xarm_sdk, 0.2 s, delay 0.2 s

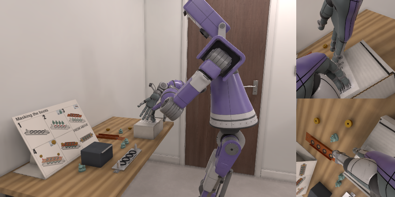R 467 -54 202, 14 99 3, 28 -1 -96, 49, tips 69 87 87, 34 146 93, 7 156 98, -23 147 95. L 371 -76 100, -4 -7 -100, -100 0 4, 52, tips 15 -14 124, 21 -80 126, 4 -81 125, -12 -79 122. Base. Camera -20 1244 511, 33 -93 -19, -94 -33 -1
right.set_servo_cartesian([466.8, -54.1, 202.2, -88.0, -15.8, -8.7])
right.set_gripper_position(433)
right.move_thumb(69.1, 87.5, 86.7)
right.move_index(34.0, 146.4, 92.8)
right.move_middle(7.1, 156.3, 98.0)
right.move_ring(-23.3, 146.7, 95.0)
left.set_servo_cartesian([371.0, -75.6, 99.6, 177.7, -4.1, -90.1])
left.set_gripper_position(458)
left.move_thumb(14.8, -13.9, 123.9)
left.move_index(21.2, -80.4, 125.7)
left.move_middle(3.9, -80.9, 125.0)
left.move_ring(-12.1, -79.4, 121.7)
base.move(0.0, 0.0, 0.0)

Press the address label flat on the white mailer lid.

right.set_servo_cartesian([465.7, -55.7, 196.2, -88.3, -14.9, -8.6])
right.set_gripper_position(468)
right.move_thumb(69.2, 87.2, 86.1)
right.move_index(33.7, 146.3, 92.9)
right.move_middle(0.1, 165.3, 84.0)
right.move_ring(-22.9, 148.3, 92.7)
left.set_servo_cartesian([359.2, -75.7, 95.8, 177.0, -4.0, -90.0])
left.set_gripper_position(445)
left.move_thumb(14.9, -14.0, 123.9)
left.move_index(21.3, -80.2, 125.7)
left.move_middle(3.4, -77.8, 126.3)
left.move_ring(-12.0, -79.5, 121.7)
base.move(-0.1, -0.1, 0.0)
